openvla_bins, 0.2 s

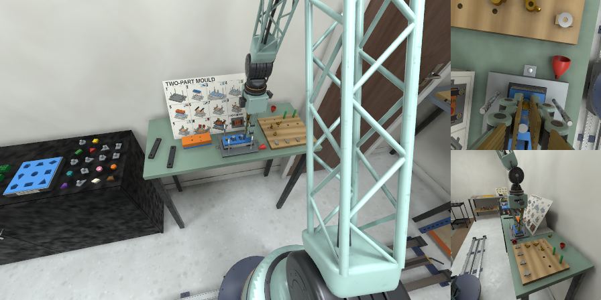R 120 -90 920, 0 65 76, 20 75 -63, 10. Camera 726, 0 -65 -76

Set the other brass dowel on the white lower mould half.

128 131 131 128 128 128 0
